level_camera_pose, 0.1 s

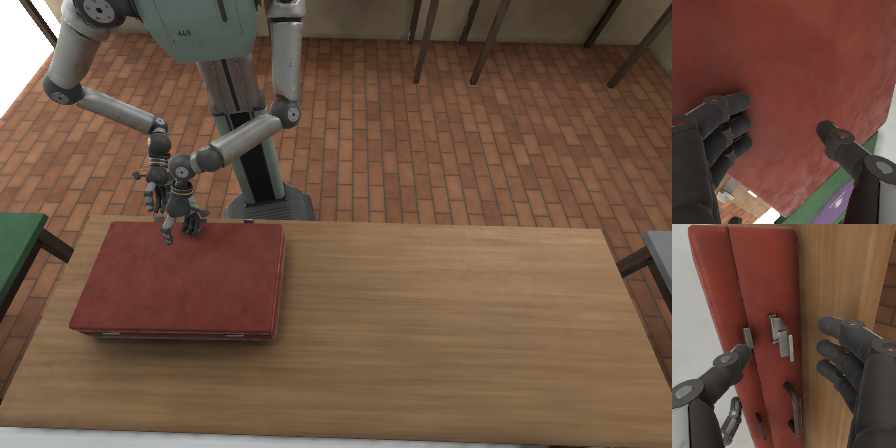R -640 1021 677, -3 50 -87, 2 87 50, 60, tips 0 -40 145, 23 39 147, 0 38 147, -23 39 147. L -490 943 523, -25 84 -48, -38 -54 -75, 60, tips 0 40 145, 23 -38 146, 0 -38 146, -23 -38 146. Base. Camera 1100, 1 86 51, 100 -1 0
R340755419497550413502587550060t500500500i500500500m500500500r500500500 L377736381475584452462446425060t500500500i500500500m500500500r500500500 B500500500

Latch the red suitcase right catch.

R339757415497548412502588548059 L377737381475584452462446425060
